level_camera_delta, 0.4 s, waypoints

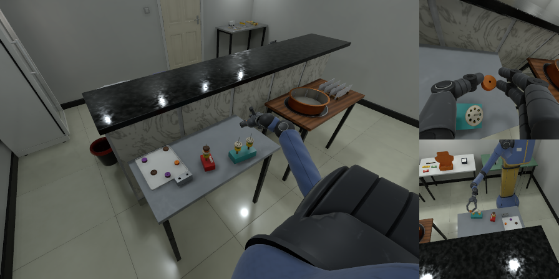R 239 708 956, -15 58 80, 89 -27 36, 27, tips 0 -22 175, 15 29 178, -15 26 178. Base. Head -38 42. Camera 956, 0 67 74, 100 0 0

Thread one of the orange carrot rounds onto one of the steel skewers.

R525496503499501499485t500504499i500500500m500495498 B500500500
